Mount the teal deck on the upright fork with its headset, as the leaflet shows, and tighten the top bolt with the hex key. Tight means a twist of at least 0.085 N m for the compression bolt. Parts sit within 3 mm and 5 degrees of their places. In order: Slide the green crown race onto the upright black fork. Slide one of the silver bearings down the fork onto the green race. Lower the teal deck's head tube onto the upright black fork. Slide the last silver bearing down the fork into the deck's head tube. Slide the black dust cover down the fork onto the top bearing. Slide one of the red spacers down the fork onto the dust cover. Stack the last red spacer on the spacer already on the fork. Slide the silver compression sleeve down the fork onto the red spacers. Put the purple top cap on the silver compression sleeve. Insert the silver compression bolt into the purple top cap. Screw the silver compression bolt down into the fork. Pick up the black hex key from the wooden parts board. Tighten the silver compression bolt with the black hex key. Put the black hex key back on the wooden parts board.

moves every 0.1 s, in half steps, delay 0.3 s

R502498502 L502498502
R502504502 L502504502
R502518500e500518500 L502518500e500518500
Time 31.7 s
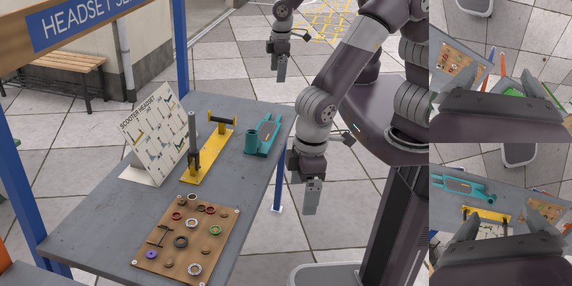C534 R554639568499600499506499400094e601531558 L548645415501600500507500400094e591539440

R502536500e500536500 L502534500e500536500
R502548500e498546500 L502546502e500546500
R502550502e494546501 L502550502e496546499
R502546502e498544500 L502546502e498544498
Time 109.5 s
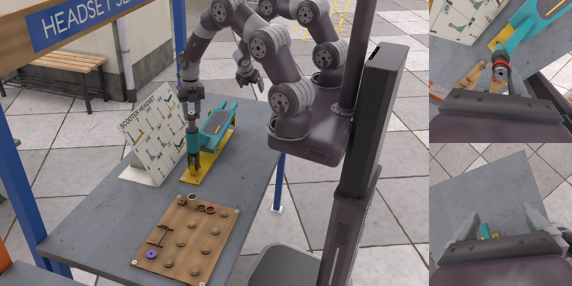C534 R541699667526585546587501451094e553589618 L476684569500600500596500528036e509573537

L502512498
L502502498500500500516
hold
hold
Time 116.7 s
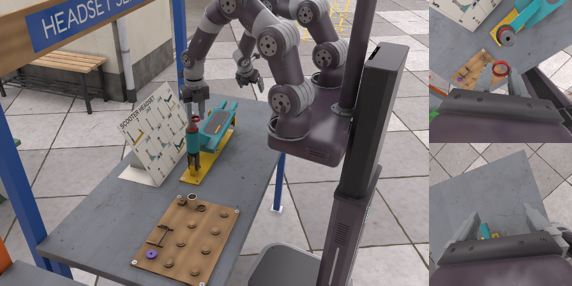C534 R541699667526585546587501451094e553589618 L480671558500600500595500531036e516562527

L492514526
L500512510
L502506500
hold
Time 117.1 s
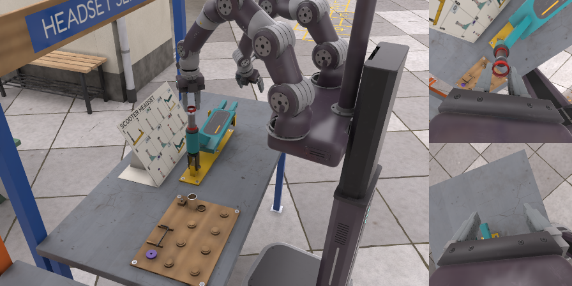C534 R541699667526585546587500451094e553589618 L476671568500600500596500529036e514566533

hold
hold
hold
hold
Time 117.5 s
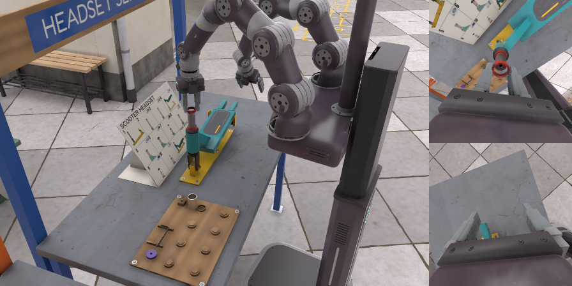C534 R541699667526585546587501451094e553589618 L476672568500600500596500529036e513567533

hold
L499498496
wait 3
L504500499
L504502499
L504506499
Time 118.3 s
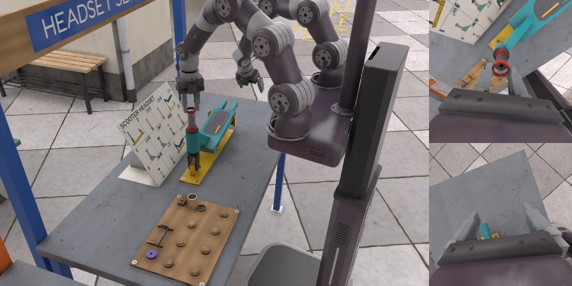C534 R541699667526585546587501451094e553589618 L476672568500600500596500529036e513567533

L502508500
L502512498
L502518498
L502532498
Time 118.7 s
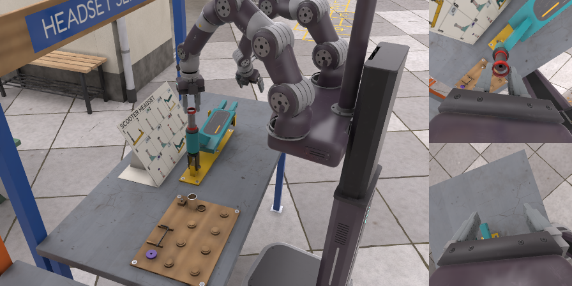C534 R541699667526585546587501451094e553589618 L477674569500600500596500529036e513568534

L502544498
L502550498
L502548498
L502536498
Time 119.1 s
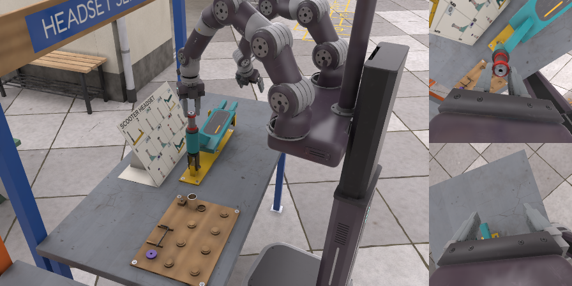C534 R541699667526585546587501451094e553589618 L476680569499600500596501529036e511571536

L502522498
L502510498
L502504498500500500516
hold
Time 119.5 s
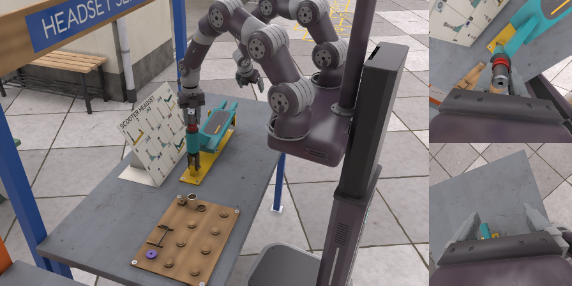C534 R541699667526585546587501451094e553589618 L476688569500600500596500529036e508576538

hold
hold
hold
hold
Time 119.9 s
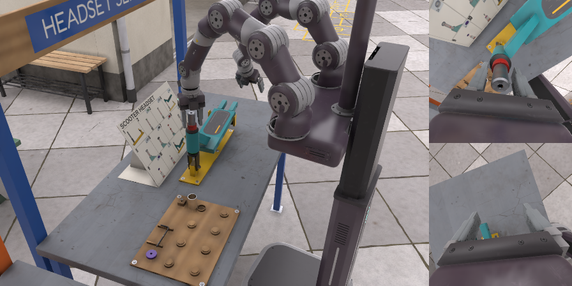C534 R541699667526585546587501451094e553589618 L476689569500600500596500529052e508577538

L508492476
L515486451
L520484422
L524486407502500500500
L521508412514498502500
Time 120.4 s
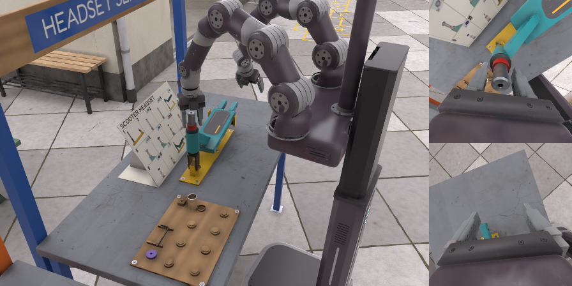C534 R541699667526585546587500451094e553589618 L477688566500600500596500529052e509574536

L510528424529496504500
L500542433533494505500
L493550444534492509500
L495556454534494511500
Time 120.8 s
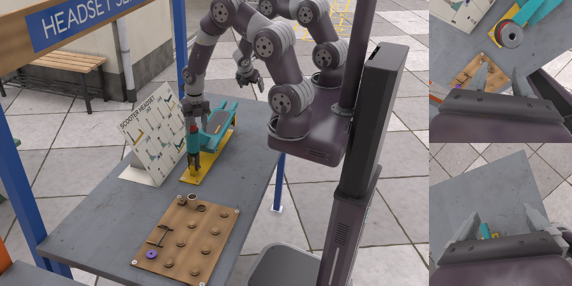C534 R541699667526585546587501451094e553589618 L482688549499600508596499529052e509570524

L497564452538492512500
L494572448547490515500
L489576443550488523500e470600422
L484578438549484527500
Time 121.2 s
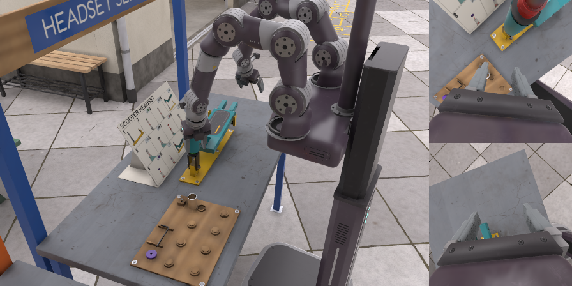C534 R541699667526585546587500451094e553589618 L480699538492594532594496534052e515585507

L483578442543484528500
L491574453534486523500
Re498500500 L497564470521490517500e461594445
Re496500501 L502550488e461564470
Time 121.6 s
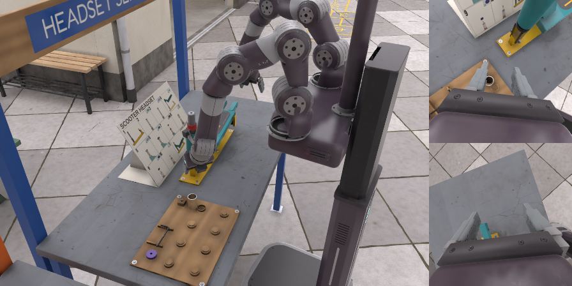C534 R541699667526585546587501451094e553590618 L477715526475576560591497542052e508607490

L504536497502498502500
L502522502
L504510501
hold
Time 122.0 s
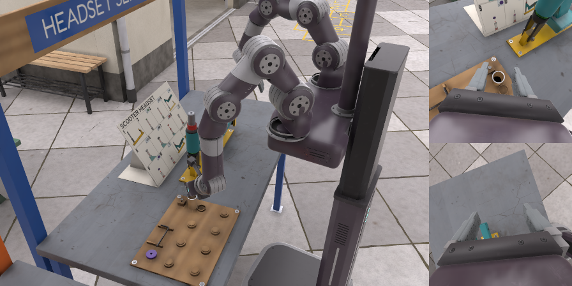C534 R541699666526585546587501451094e553589618 L476728521464564568589500546052e503622482

hold
hold
L502500500
hold
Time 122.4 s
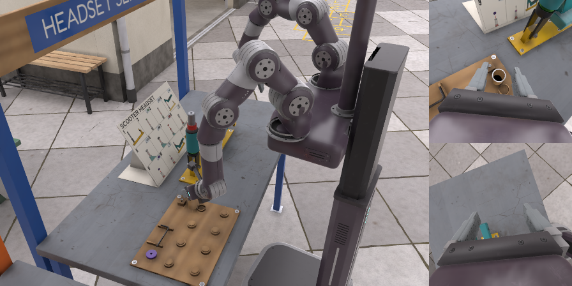C534 R541699666526585546587501451094e553589618 L476730521464564568588500547052e502624482

L502508500
L504522497
L504534497
L502536498
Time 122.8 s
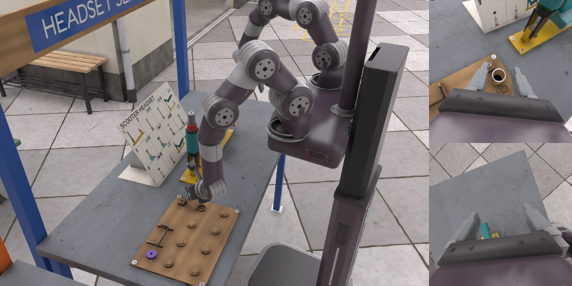C534 R541699666526585546587501451094e553589618 L476731521464564568588500547052e502624482

L502528500
L502516500498500500491
L502508500
L502504500
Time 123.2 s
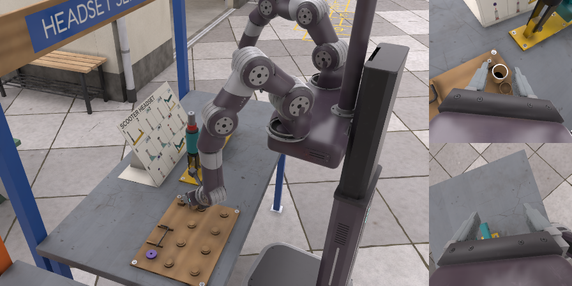C534 R541699666526585546587501451094e553589618 L477738521464564568588500547052e502632482

hold
hold
L502498500500500502479
hold
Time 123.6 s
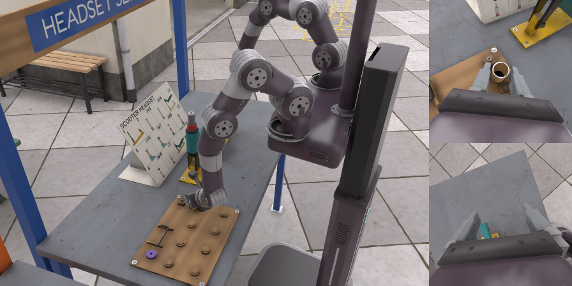C534 R541699666526585546587501451094e553589618 L477739521465565567588500547043e502633482

hold
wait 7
L502478502
L503454506
L503432518500502500500
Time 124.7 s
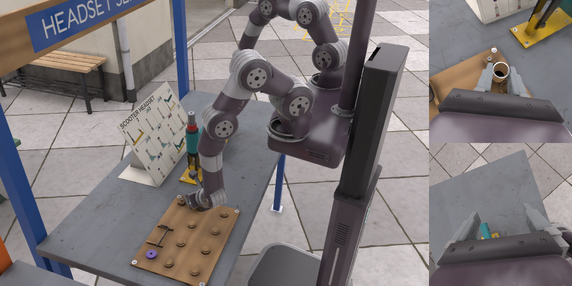C534 R541699666526585546587501451094e553589618 L477739521464564568588501547033e502633482

Re502500500 L503418534502506498500e486422526
L501406546502508498500
L500400553502508500500
L503400556502508500500
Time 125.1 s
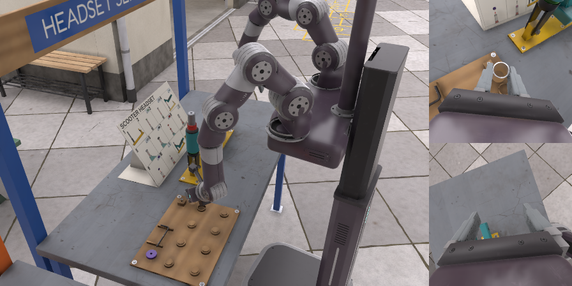C534 R541699666526585546587501451094e553589618 L477729523464565567589501546033e502620485

L503396556
L502396554502506502500
L502396554502506502500
L502396554502506500500
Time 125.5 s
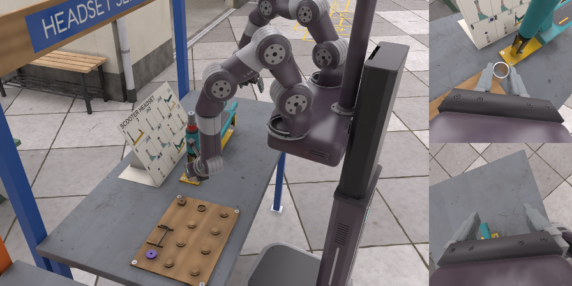C534 R541699667526585546587500450094e553589618 L477709534468566569591500542033e504600495

L503396556502506500500
L500396555
L500396555502504500500
L502398552504504499500
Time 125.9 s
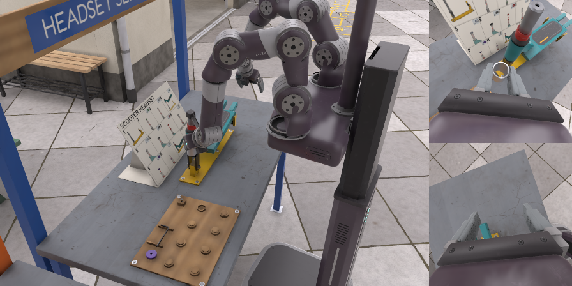C534 R541699667526585546587500451094e553589618 L477688545470565569592500539033e513581502

L500406555
L501434559
L502466562
L499492557
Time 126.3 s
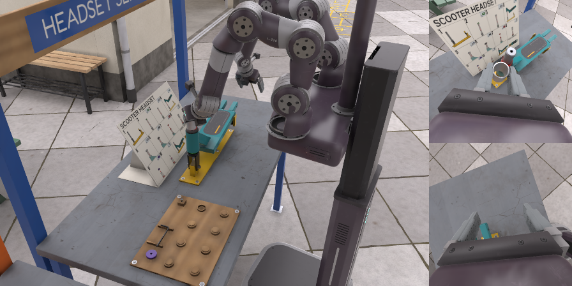C534 R541699667526585546587500451094e553589618 L477667556471565571593500537033e524567505

L499506545
L502512524
L501512508
hold
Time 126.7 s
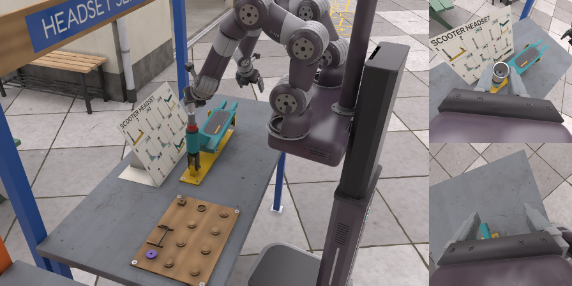C534 R541699667526585546587501451094e553589618 L476662568472565571593500537033e525566510

L502502498
hold
hold
L502504498
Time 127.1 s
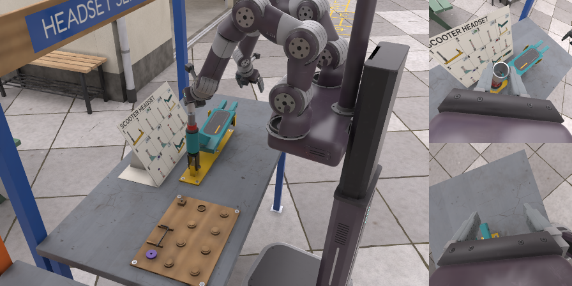C534 R541699667526585546587501451094e553589618 L476664570472564571593500537033e524567511

L500508498
L500512498e485508508
L502518498e481510509
L502528498e479520511
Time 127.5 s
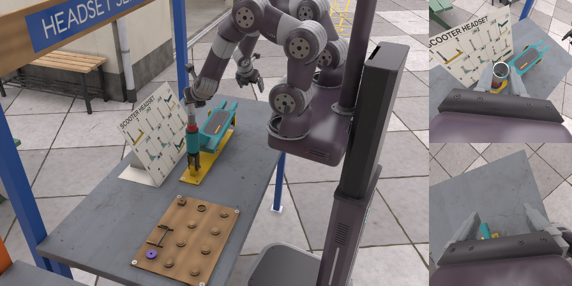C534 R541699667526585546587501451094e553589618 L476665570472564571593500537033e523568512

L502536498e478528512
L502538498
L502536498
L502528498
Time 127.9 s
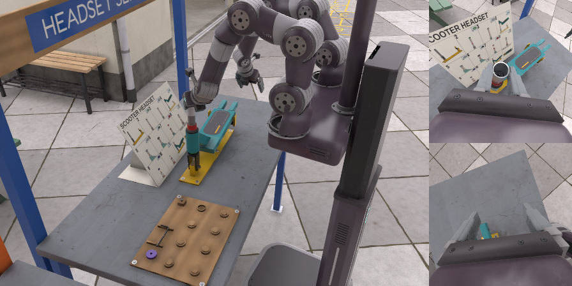C534 R541699667526585546587501451094e553589618 L476670570472564571593500537033e520572514

L502518498
L502508498
L502502498500500500516e504506497
hold
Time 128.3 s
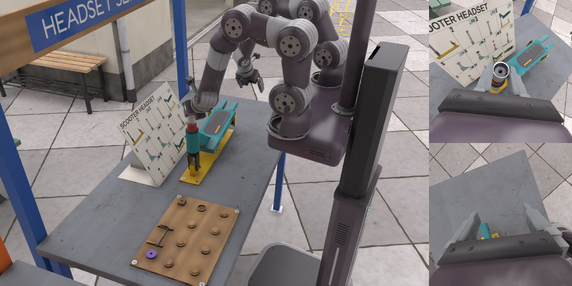C534 R541699667526585546587501451094e553589618 L476677570472564571593500537033e516576515

hold
hold
L502498500
hold
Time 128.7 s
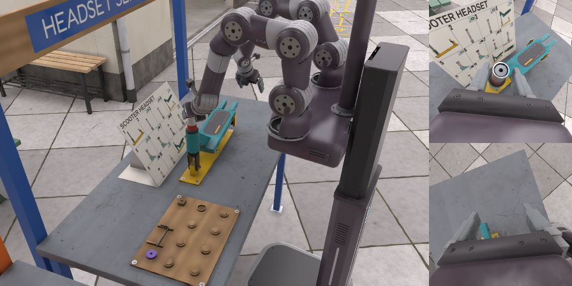C534 R541699667526585546587501451094e554590618 L476678570472564571593500537049e517577515

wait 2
L508494476
L517488453
L525482427
L528484409498500500500e509474452
